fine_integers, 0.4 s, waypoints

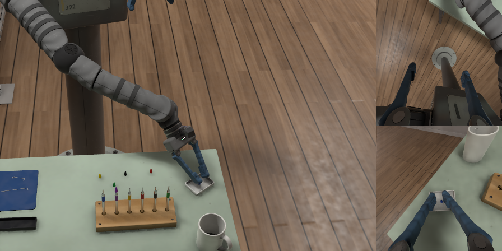R 739 208 37, 65 33 -68, 44 -90 0, 18. L 291 177 418, 0 0 -100, 6 -100 0, 124. Camera 1760 -350 1347, -66 32 -68, 37 93 8
73949,20757,3672,-26527,-6160,-11518,1754,29065,17678,41773,31387,893,-10,12400

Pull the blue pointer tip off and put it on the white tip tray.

73996,20671,10717,-26487,-6255,-11510,5427,29060,17677,41774,31389,893,-9,12400
